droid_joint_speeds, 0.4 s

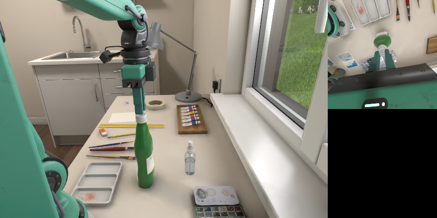R joints -10 -13 124 69 60, 275 51 246, 0 0 -100, 76 65 0, 15. Camera -31 -376 461, 62 68 -39, 73 -69 -4

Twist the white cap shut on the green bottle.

[0.01, 0.03, 0.07, -0.08, -0.01, 0.86]
